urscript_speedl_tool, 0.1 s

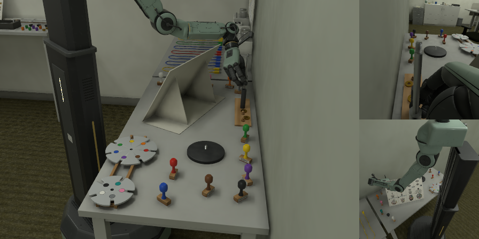R 296 617 1522, 44 87 -24, -48 0 -88, 14, tips 19 39 148, 31 72 150, 7 71 149, -13 52 67. Base. Camera 728, 0 47 88, 100 0 0

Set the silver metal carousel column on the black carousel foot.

speedl(in_tool([0.118, -0.012, -0.124, 0.23, 0.09, -0.74]), a=5)
rq_move(254)
set_thumb([0.000, 0.000, 0.000])
set_index([0.000, 0.000, 0.000])
set_middle([0.000, 0.000, 0.000])
set_ring([0.000, 0.000, 0.000])
set_base([0.000, 0.000, 0.00])
